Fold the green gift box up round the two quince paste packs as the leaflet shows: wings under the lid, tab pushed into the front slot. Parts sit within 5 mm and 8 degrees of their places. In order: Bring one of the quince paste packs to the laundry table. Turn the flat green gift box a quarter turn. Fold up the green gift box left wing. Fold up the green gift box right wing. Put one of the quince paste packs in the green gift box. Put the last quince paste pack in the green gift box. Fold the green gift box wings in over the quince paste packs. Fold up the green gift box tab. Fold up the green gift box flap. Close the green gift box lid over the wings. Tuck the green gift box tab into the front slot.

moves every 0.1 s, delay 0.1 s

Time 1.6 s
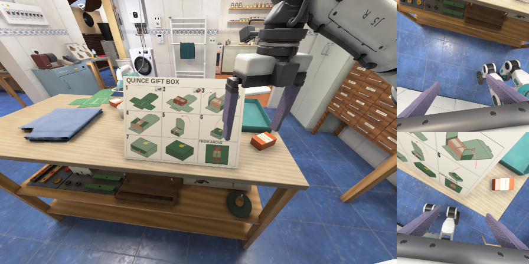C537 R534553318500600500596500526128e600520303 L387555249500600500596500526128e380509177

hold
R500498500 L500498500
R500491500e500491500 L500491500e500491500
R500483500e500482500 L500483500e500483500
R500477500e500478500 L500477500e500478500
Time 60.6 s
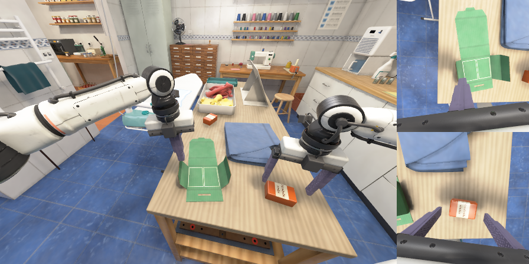C537 R571602310500600500594500466118e633540267 L486591329513599501599487502000e420536281

R500510500
R500518501
R500522501
R500522500
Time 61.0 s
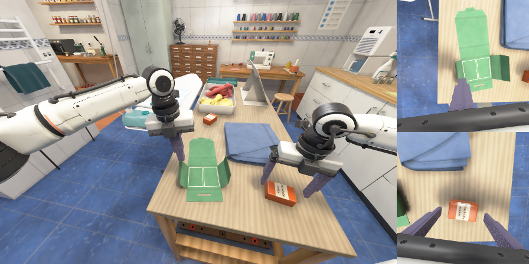C537 R571607310500600500594500466118e633540267 L485591329513599501599487502000e420536281

R500522500
R500520500
R500512500
hold
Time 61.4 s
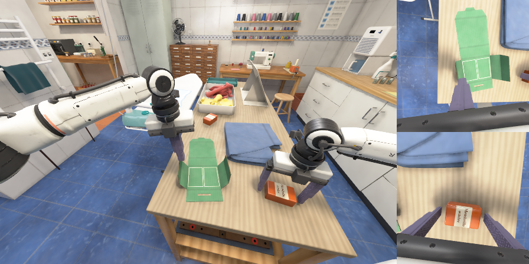C537 R571617310500600500594500466118e632541267 L485591329513599501599487502000e420536281

R500500500
hold
R500500500499500500465
hold
hold
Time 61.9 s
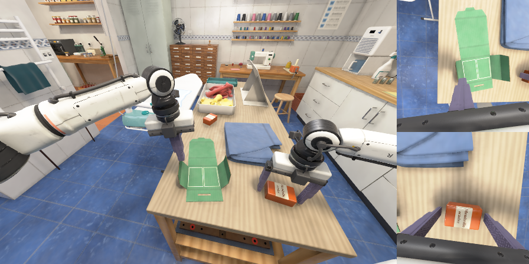C537 R571617310500600499594499466118e632541268 L485591329513599501599487502000e420536281

hold
hold
hold
hold
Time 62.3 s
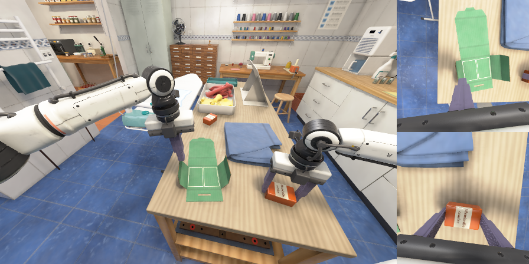C537 R571617310500600499594499466088e632541268 L485591329513599501599487502000e420536281

hold
R500497500 L496500501
R500483500 L477501503500500503500
R499467501 L457501505500500505500
R494461502500503500500 L448501506500500505500e477496491
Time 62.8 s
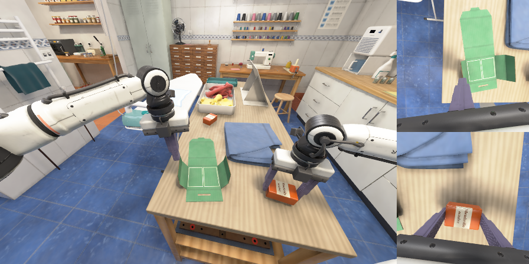C537 R571612310500600499594500466088e632541267 L478591330510600501599490502000e417536280

R487464504500508500500e494493515 L447501507499500505500e477495488
R473471510500516500500e485490532 L448501507499500505500
R458477515500524500500e476487545 L451502506500500505500
R451483516500528500500e468486549 L469502504500500504500
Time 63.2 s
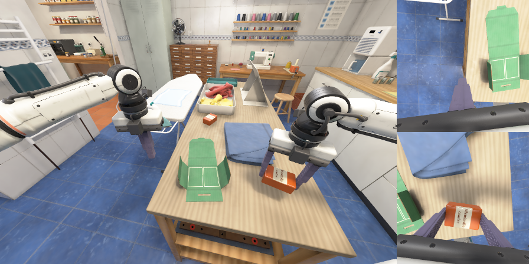C537 R560596314500600499583499444088e626537281 L453592333502600500600498502000e405535275

R450486517500529500500
R450490517500530501500
R449493518501530501500
R449495518501530501500
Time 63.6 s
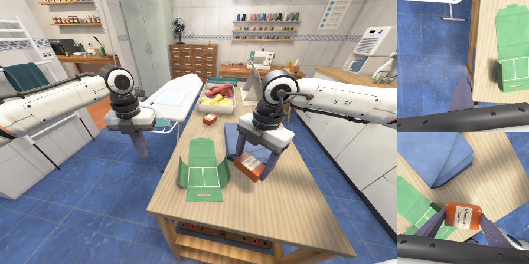C537 R537592322501600499550499413088e608532300 L450592333500600500600500502000e405535274

R449498518501530501500
R450503518501530500500e453493525
R453506516501528500500e455494520 L500500500
R471504510501517501500
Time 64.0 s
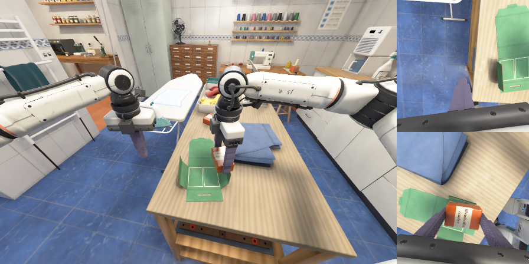C537 R518592328501600499512499401088e592529309 L451592333500600500600500502000e405535274

R491502504
hold
hold
R501513500
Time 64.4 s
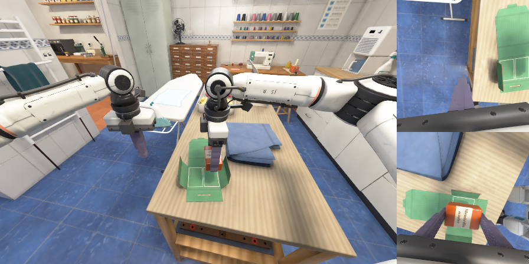C537 R513593330500600500503500400088e585529312 L450592333500600500600500502000e405535274

R501527500
R501532501
R500531501
R500531500
